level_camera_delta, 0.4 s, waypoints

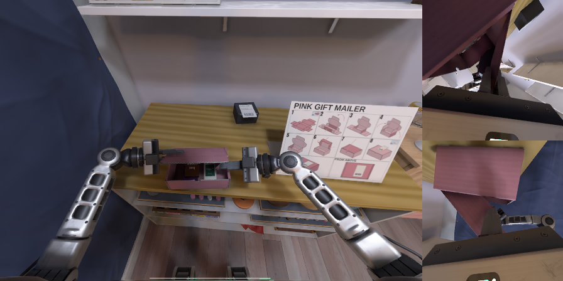R 44 433 268, -90 39 19, -4 36 -93, 0. L -110 410 302, 92 26 28, 3 -77 64, 9. Base. Head 0 48. Camera 1345, 0 74 67, 100 0 0

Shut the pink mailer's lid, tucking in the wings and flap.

R527494505500500500501 L501500500501502499491 B500500500
